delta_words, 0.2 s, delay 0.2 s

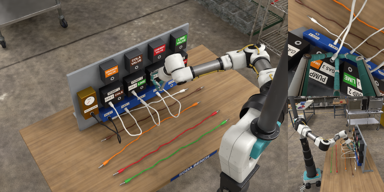R 56 1321 1333, -26 88 41, -84 1 -55, 12, tips 0 -18 198, 6 7 198, -5 7 196. Base. Camera 1492, -1 73 69, 100 1 0

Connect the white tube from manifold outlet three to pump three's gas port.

R right 9 down 1 near 9 tipaway 21 ccw 1 tipleft 15 close 4t500501500i498498499m501499500 B500500500
